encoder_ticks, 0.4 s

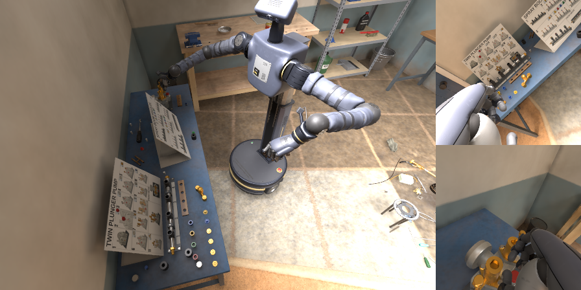R joints 31 60 -34 94 20 -89 118, 553 -535 963, 36 -6 -93, -3 -100 5, 6, tips 18 32 106, 18 62 108, 6 43 74, -10 40 66, -21 39 60. L joints 111 100 -94 109 104 -71 -19, 419 460 1153, 0 0 -100, -88 48 0, 23, tips 17 -21 106, 16 -73 108, 6 -44 74, -10 -40 66, -21 -39 60. Torso joints 774. Base. Camera 874 774 1860, -32 -55 -77, -84 54 -4
2400,2733,1657,3113,2279,1035,3389,6,18,32,106,18,62,108,6,43,74,-10,40,66,-21,39,60,3307,3181,975,3287,3230,1240,1832,23,17,-21,106,16,-73,108,6,-44,74,-10,-40,66,-21,-39,60,774,0,0,2048

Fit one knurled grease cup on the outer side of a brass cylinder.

2400,2732,1657,3111,2279,1035,3389,33,18,11,122,18,87,125,5,59,107,-10,40,66,-21,39,60,3307,3181,975,3287,3230,1240,1832,23,17,-21,106,16,-73,108,6,-44,74,-10,-40,66,-21,-39,60,774,0,0,2048
